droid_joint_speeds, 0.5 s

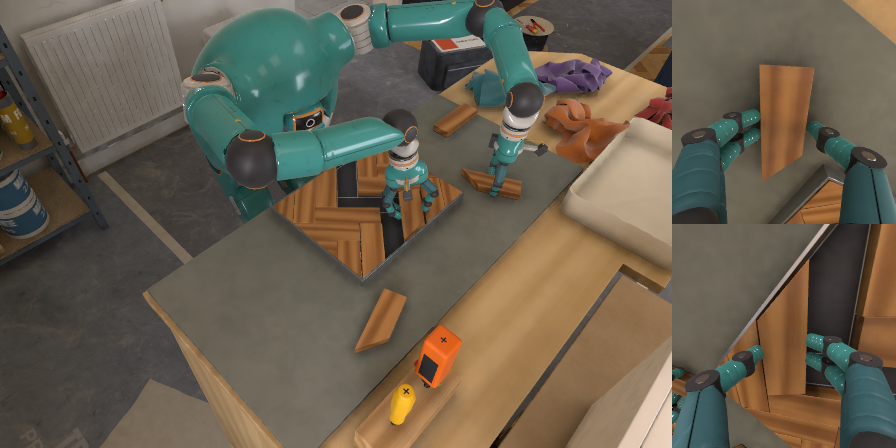R joints 126 51 -87 105 -85 70 36, 503 -9 46, 16 16 -97, -68 -69 -23, 44, tips 0 -31 145, 12 31 147, -12 30 147. L joints 122 64 -92 84 -75 82 -18, 586 218 36, 0 0 -100, 46 -89 0, 52, tips 0 35 146, 12 -34 147, -12 -34 147. Torso joints 380. Base. Camera 898 -661 841, -46 47 -76, 71 71 1

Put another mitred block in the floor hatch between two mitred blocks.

[0.00, 0.00, 0.00, 0.00, 0.00, 0.00, 0.00, 0.58, 0.000, -0.030, 0.005, 0.000, 0.025, 0.003, 0.000, 0.025, 0.003, 0.00, 0.00, 0.00, 0.00, 0.00, 0.00, 0.00, 0.76, 0.000, -0.018, -0.004, 0.000, 0.013, -0.003, 0.000, 0.014, -0.003, 0.000, 0.000, 0.000, 0.000]
